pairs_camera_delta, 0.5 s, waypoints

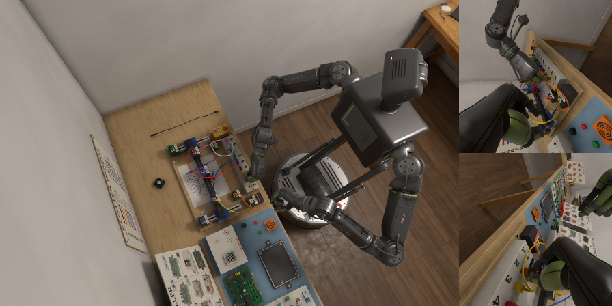R 79 114 1418, -59 50 64, 40 86 -31, 0, tips 15 40 125, 17 53 126, 7 44 64, -10 42 57, -22 42 52. L 183 210 1281, -63 53 57, 41 85 -33, 7, tips 15 -31 124, 15 -62 125, 7 -44 75, -10 -40 66, -22 -39 59. Base. Camera 1424, 3 -38 -92

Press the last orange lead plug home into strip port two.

R: position x=+0 y=+1 z=+14 rotation rx=+0.8 ry=+0.8 rz=-0.6 thumb thumb_x=+1 thumb_y=+13 thumb_z=-4 index index_x=+2 index_y=-11 index_z=-3 middle middle_x=+0 middle_y=+0 middle_z=+0 ring ring_x=+0 ring_y=+1 ring_z=-1 little little_x=+0 little_y=+0 little_z=+0 | L: position x=-1 y=+0 z=+0 grip=-1 thumb thumb_x=+0 thumb_y=+1 thumb_z=+0 index index_x=+0 index_y=+0 index_z=+0 middle middle_x=+0 middle_y=+0 middle_z=-1 ring ring_x=+0 ring_y=+0 ring_z=+0 little little_x=+1 little_y=+0 little_z=-2 | base forward=+0 left=+0 turn_left=+0.0
